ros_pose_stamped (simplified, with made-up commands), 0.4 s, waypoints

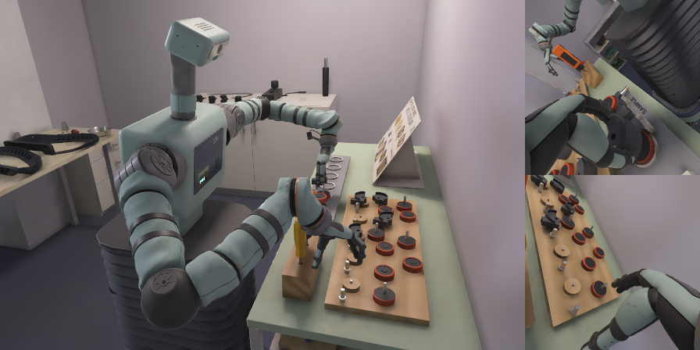R 470 -171 151, 0 0 -100, 87 50 0, 81, tips 13 -10 103, 20 89 104, 5 90 105. L 353 383 97, 1 0 -100, 0 100 0, 51, tips 13 -8 105, 20 -72 105, 6 -71 105. Base. Camera 540 -873 661, -29 87 -40, 96 29 -5
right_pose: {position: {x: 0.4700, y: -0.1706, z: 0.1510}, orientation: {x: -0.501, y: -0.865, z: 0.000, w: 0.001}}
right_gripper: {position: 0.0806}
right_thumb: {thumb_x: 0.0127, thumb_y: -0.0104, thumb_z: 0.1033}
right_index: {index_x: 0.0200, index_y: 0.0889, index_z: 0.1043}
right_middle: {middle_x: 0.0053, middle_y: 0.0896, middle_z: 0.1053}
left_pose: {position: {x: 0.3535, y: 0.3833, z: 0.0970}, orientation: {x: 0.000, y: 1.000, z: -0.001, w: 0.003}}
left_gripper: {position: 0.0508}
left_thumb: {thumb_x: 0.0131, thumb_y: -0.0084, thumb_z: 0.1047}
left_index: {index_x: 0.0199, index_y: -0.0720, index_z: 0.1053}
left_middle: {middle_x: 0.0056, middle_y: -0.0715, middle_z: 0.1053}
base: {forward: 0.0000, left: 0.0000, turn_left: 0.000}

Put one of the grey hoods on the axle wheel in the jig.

right_pose: {position: {x: 0.4705, y: -0.1717, z: 0.1506}, orientation: {x: -0.501, y: -0.865, z: 0.000, w: 0.001}}
right_thumb: {thumb_x: 0.0126, thumb_y: -0.0103, thumb_z: 0.1033}
left_pose: {position: {x: 0.3537, y: 0.3849, z: 0.0932}, orientation: {x: 0.002, y: 1.000, z: -0.001, w: 0.001}}
left_gripper: {position: 0.0364}
left_thumb: {thumb_x: 0.0138, thumb_y: -0.0288, thumb_z: 0.1017}
left_index: {index_x: 0.0192, index_y: -0.0635, index_z: 0.1049}
left_middle: {middle_x: 0.0053, middle_y: -0.0591, middle_z: 0.1033}
base: {forward: -0.0001, left: -0.0001, turn_left: 0.000}
